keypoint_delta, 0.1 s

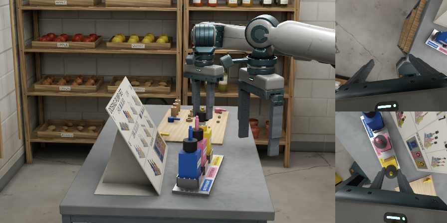R 118 507 1767, 0 100 0, -75 0 66, 42. L 214 425 1250, 0 100 0, -36 0 93, 128. Base. Camera 679, 0 27 96, 100 0 0

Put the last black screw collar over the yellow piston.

R500516500493500506506500494 L500500500 B500500500
